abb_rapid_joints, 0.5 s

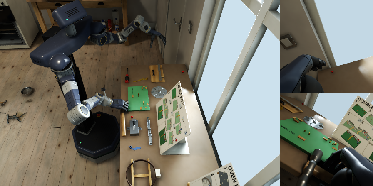R joints 41 74 -143 115 -21 -48 117, 367 -49 868, 13 24 -96, 87 43 23, 35, tips 15 22 124, 21 71 125, 4 72 125, -12 72 122, -27 75 110. L joints 76 65 -47 107 52 -91 44, 487 420 1173, 28 -21 -93, -82 -56 -12, 96, tips 15 12 123, 21 -106 124, 4 -106 125, -13 -107 122, -28 -104 102. Torso joints 651. Base. Camera 841 -892 2077, -24 63 -74, 93 36 0
T_ROB_R: MoveAbsJ [40.9,73.6,-143.2,115.1,-21.4,-48.4,117.2], vmax, fine, tool0;
T_ROB_R: g_MoveTo 34.6;
T_ROB_R: Set_thumb [15.0,22.1,124.0];
T_ROB_R: Set_index [21.1,71.4,125.2];
T_ROB_R: Set_middle [4.0,72.1,125.1];
T_ROB_R: Set_ring [-12.5,71.9,122.0];
T_ROB_R: Set_little [-27.4,74.7,109.7];
T_ROB_L: MoveAbsJ [76.3,64.5,-46.7,106.5,52.2,-90.8,44.0], vmax, fine, tool0;
T_ROB_L: g_MoveTo 96.0;
T_ROB_L: Set_thumb [15.0,12.0,123.1];
T_ROB_L: Set_index [21.1,-105.6,124.2];
T_ROB_L: Set_middle [4.0,-106.2,125.3];
T_ROB_L: Set_ring [-12.6,-106.9,121.5];
T_ROB_L: Set_little [-28.1,-104.4,102.2];
Set_torso [650.6];
Set_base [0.0,0.0,0.0];

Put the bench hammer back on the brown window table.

T_ROB_R: g_MoveTo 19.9;
T_ROB_R: Set_thumb [15.1,29.4,124.1];
T_ROB_R: Set_index [21.1,64.1,125.2];
T_ROB_R: Set_middle [4.0,63.0,125.1];
T_ROB_R: Set_ring [-12.5,63.2,122.0];
T_ROB_R: Set_little [-27.3,67.8,109.7];
Set_base [0.1,0.1,0.0];
